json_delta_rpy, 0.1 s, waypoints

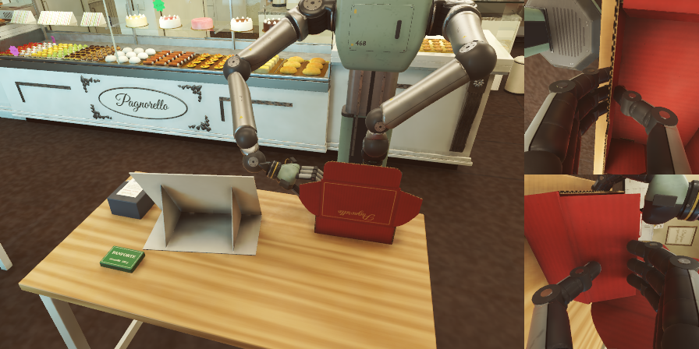R 525 -119 921, -3 94 -35, -1 35 94, 30, tips 0 -22 143, 23 26 146, 0 26 147, -23 26 147. L 441 33 856, -17 0 -99, 99 3 -17, 0, tips 0 9 143, 23 -5 146, 0 -5 146, -23 -5 146. Base. Camera 1522 1 1642, -80 -25 -55, -28 96 -3

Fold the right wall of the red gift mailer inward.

{"right": {"position": {"x": 1.4, "y": -4.8, "z": -15.0}, "rotation": {"roll": -10.9, "pitch": -0.2, "yaw": -0.5}, "grip": 0.29, "thumb": {"thumb_x": 0.0, "thumb_y": -4.2, "thumb_z": 1.4}, "index": {"index_x": 0.0, "index_y": 0.3, "index_z": 0.1}, "middle": {"middle_x": 0.0, "middle_y": 0.3, "middle_z": 0.1}, "ring": {"ring_x": 0.0, "ring_y": 0.5, "ring_z": 0.7}}, "left": {"position": {"x": -1.8, "y": 0.5, "z": -4.8}, "rotation": {"roll": 0.0, "pitch": 0.2, "yaw": -0.1}, "thumb": {"thumb_x": 0.0, "thumb_y": -24.2, "thumb_z": -14.1}, "index": {"index_x": 0.0, "index_y": 15.7, "index_z": -7.8}, "middle": {"middle_x": 0.0, "middle_y": 15.3, "middle_z": -7.4}, "ring": {"ring_x": 0.0, "ring_y": 14.0, "ring_z": -7.0}}, "base": {"forward": -0.4, "left": -0.1, "turn_left": 0.0}}
